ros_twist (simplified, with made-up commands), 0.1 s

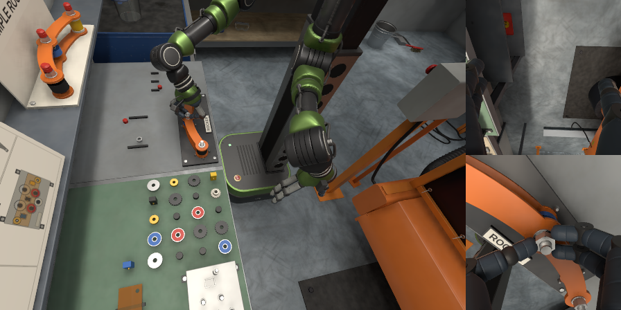R 444 161 64, 4 -4 -100, 82 -57 5, 12, tips 0 -14 127, 12 16 130, -12 15 129. L 162 541 130, 3 8 -100, -100 7 -2, 126, tips 0 75 145, 12 -74 147, -12 -74 147. Base. Camera 466 720 702, -21 -50 -84, -97 20 12

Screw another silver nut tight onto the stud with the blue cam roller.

right_twist: {linear: {x: -0.002, y: -0.003, z: 0.008}, angular: {x: 0.00, y: 0.01, z: -0.28}}
right_gripper: {position: 0.000}
right_thumb: {thumb_x: 0.000, thumb_y: 0.017, thumb_z: -0.003}
right_index: {index_x: 0.000, index_y: -0.011, index_z: -0.001}
right_middle: {middle_x: 0.000, middle_y: -0.020, middle_z: -0.008}
left_twist: {linear: {x: 0.000, y: 0.000, z: 0.000}, angular: {x: 0.00, y: 0.00, z: 0.00}}
left_gripper: {position: 0.126}
left_thumb: {thumb_x: 0.000, thumb_y: 0.000, thumb_z: 0.000}
left_index: {index_x: 0.000, index_y: 0.000, index_z: 0.000}
left_middle: {middle_x: 0.000, middle_y: 0.000, middle_z: 0.000}
cmd_vel: {linear: {x: 0.000, y: 0.000}, angular: {z: 0.00}}
